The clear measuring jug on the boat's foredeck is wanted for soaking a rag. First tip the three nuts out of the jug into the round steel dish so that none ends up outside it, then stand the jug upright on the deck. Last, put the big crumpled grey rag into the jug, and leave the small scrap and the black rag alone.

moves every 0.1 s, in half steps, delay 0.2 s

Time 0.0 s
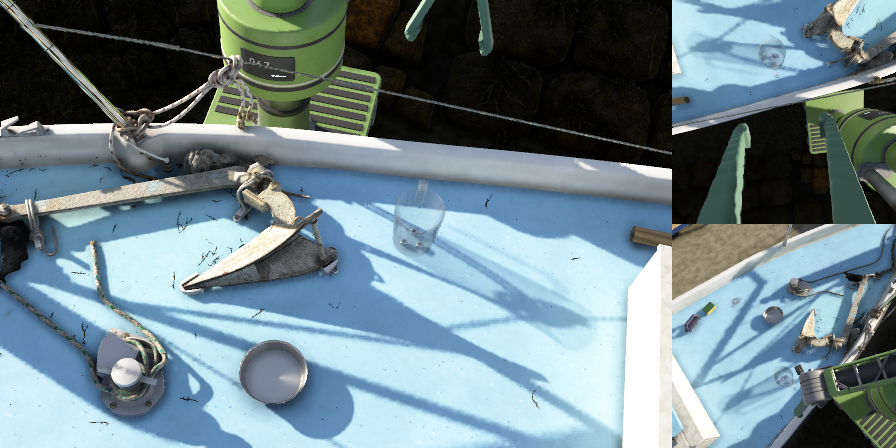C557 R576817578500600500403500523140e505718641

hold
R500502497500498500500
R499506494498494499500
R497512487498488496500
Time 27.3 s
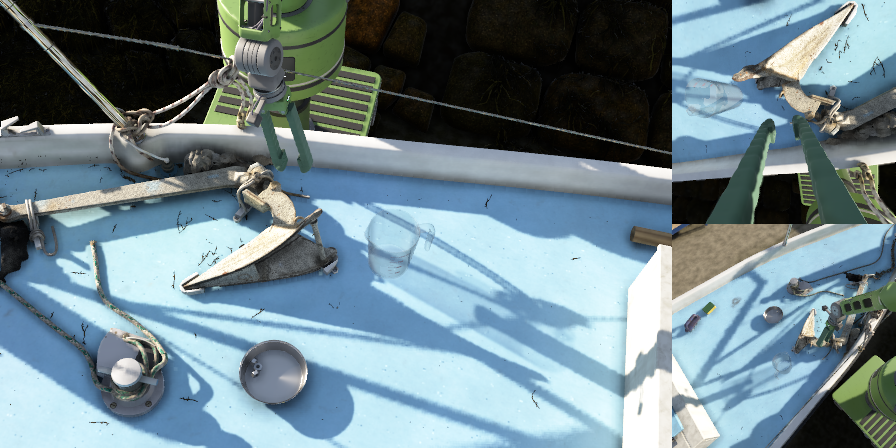C557 R493880541522597490405523522036e478726611

R446504520511534515500
R448504522510536513500
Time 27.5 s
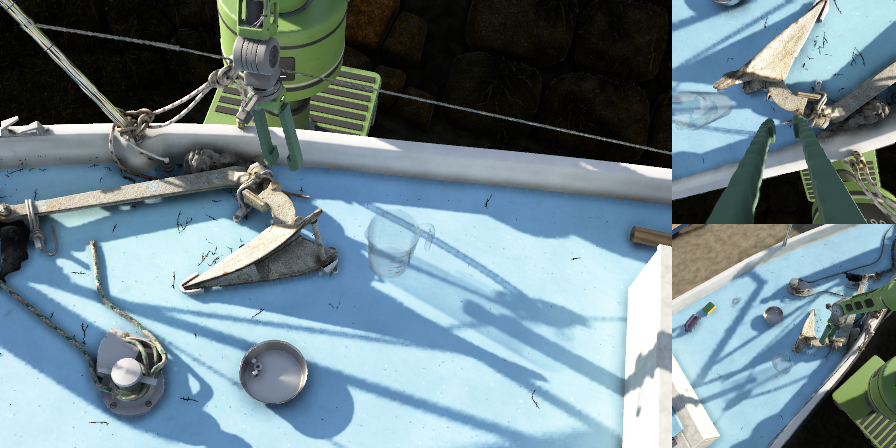C557 R487881543516598492408518535036e478726612

R448504522508536515500
R447504523507534516500
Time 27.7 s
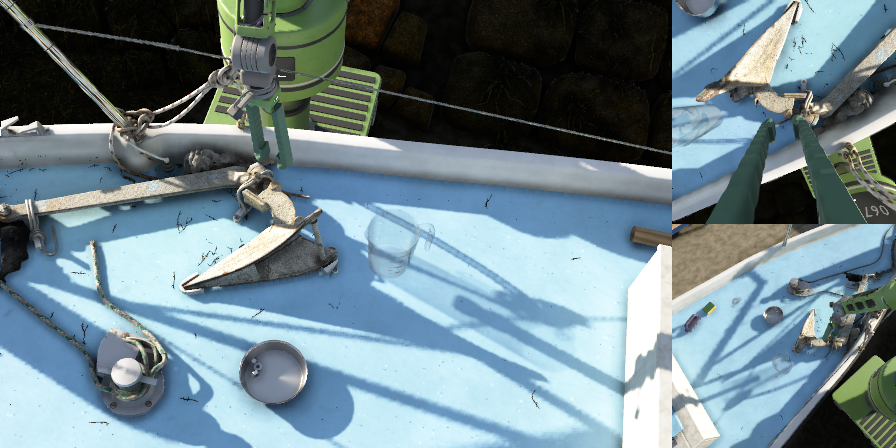C557 R481881545510599494413512547036e477726613

R447506523506534515500
R446508520504534517500
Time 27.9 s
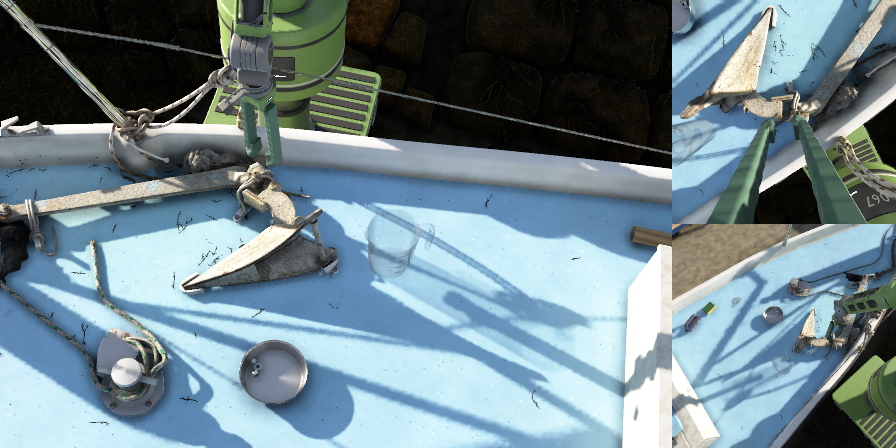C557 R474882548503600497422505562036e477726613

R448510522504534517500
R451516521504534517500
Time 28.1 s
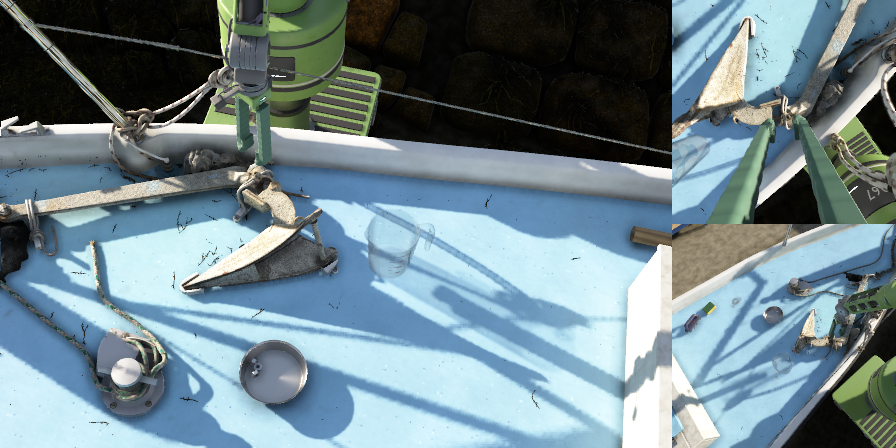C557 R468883551498600499430499572036e476725613

R451522521505534519500
R452526523505534519500
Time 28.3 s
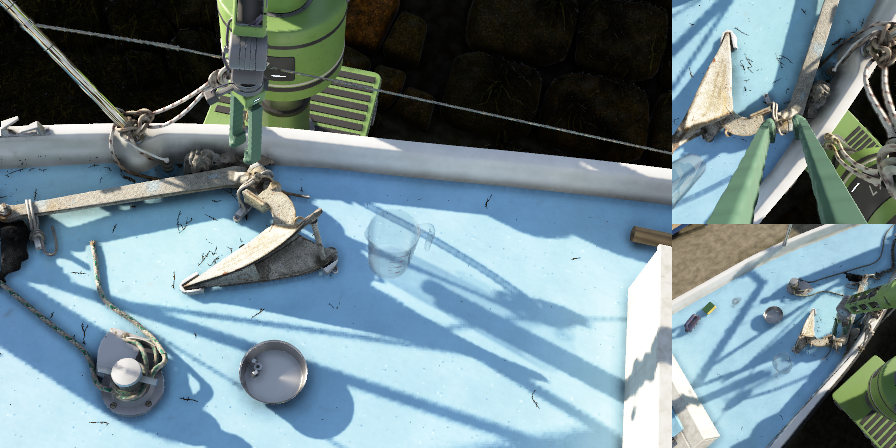C557 R462884553492600501440494580036e476726613

R454528524503534518500
R453530526502532520500
